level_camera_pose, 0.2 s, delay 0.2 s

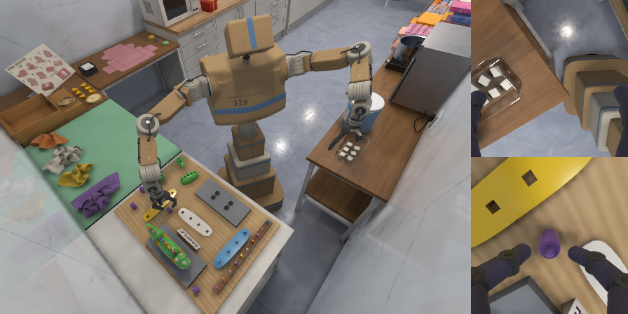R -417 1048 511, 0 100 1, 97 0 26, 37, tips 0 -27 146, 0 27 147. L 477 873 736, 0 100 0, -96 0 -29, 126, tips 0 75 146, 0 -74 147. Base. Camera 1915, -5 79 61, 100 7 0
R396762378500600501597500526037t500500500i500500500 L619718434500600500404500471126t500500500i500500500 B500500500

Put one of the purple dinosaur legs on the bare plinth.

R396767378500600500597500526037
